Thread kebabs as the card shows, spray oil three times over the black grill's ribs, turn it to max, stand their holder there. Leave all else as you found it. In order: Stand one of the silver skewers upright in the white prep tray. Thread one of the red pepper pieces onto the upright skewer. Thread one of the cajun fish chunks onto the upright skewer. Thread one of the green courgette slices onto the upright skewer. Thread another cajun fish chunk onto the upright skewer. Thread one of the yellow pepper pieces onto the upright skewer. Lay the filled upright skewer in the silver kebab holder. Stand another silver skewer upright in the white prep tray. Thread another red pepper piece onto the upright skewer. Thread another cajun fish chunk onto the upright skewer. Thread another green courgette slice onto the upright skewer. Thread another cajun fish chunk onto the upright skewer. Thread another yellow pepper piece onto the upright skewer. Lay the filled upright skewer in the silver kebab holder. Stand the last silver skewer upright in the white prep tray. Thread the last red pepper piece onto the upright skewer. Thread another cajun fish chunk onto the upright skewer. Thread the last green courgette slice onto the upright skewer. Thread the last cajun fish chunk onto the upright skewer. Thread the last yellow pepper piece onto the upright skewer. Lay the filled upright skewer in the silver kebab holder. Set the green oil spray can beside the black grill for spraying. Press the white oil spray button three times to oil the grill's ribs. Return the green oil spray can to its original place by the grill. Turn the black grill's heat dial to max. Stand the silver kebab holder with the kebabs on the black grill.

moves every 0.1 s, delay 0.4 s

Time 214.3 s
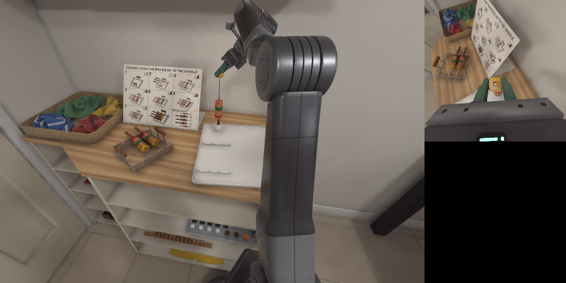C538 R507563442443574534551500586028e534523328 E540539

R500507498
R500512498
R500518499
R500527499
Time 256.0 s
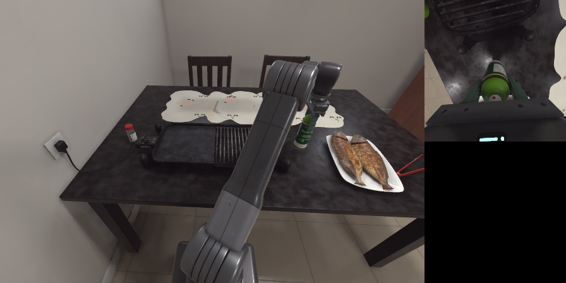C540 R608621420500600500515500599058e546543353 E502540

R499507498
R499506499
hold
hold
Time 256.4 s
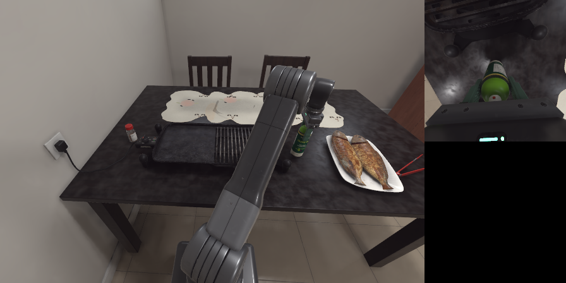C540 R608634420500600500515500599058e547546356 E502540

hold
R499498499
R499499499500500500516
hold
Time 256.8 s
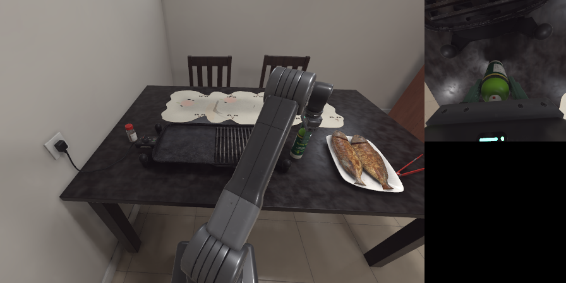C540 R608637420500600500515500599058e548547356 E502540

hold
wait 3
R499498499
R499491499
R499482499
